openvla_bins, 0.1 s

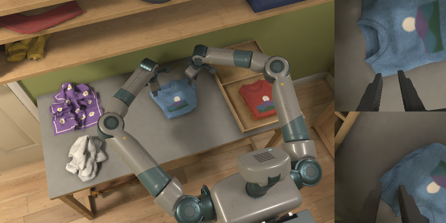R 136 -168 1591, -7 37 93, -67 67 -32, 32. L -71 -107 1559, 5 35 94, 40 85 -34, 32. Base. Camera 2191, -1 -49 -87

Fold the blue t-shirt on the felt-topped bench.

124 126 130 130 124 116 65 128 126 131 128 127 129 64 128 128 128
